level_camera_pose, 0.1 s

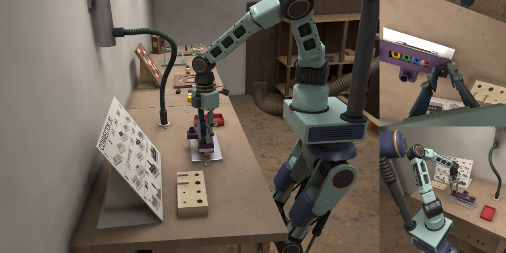R 35 543 1142, 0 100 0, 56 0 -83, 28. Base. Camera 1503, -2 40 92, 100 5 0
R509636536500600500556500417028 B500500500

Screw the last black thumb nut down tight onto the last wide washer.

R509636535500600499547499412018
